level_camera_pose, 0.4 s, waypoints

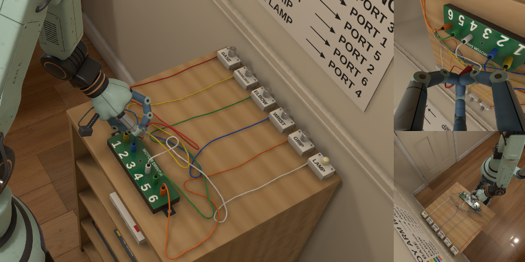R 9 1124 832, 68 72 -14, -20 37 91, 1, tips 0 -8 133, 7 5 129, -7 7 133. Base. Camera 1249, 9 80 60, 99 -11 0
R502781458568572486480537591001t500500500i500500500m500500500 B500500500

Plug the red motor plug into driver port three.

R502789454578560482494536593000t500505497m505495496
